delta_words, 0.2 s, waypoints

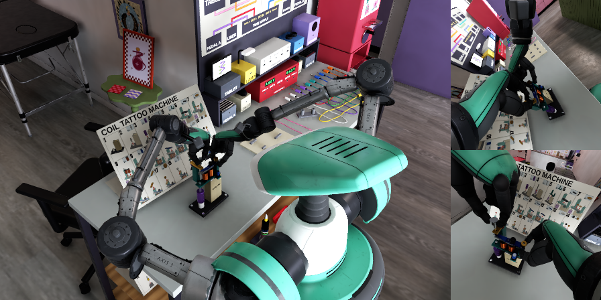R -29 890 992, -30 90 -31, -77 -4 64, 3, tips 15 34 124, 16 59 125, 6 45 63, -10 43 56, -22 42 51. L -78 829 936, 3 100 2, -62 4 -78, 4, tips 16 -34 124, 16 -59 125, 7 -45 63, -10 -42 56, -22 -42 51. Base. Camera 1950, 0 65 76, 100 0 0

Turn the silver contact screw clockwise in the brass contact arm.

R right 0 tipaway 0 close 3t500518493i503480492m500500500r500500500l500500500 L down 2 close 4t501490497i501509497m500501501r500500500l500500500 B500500500
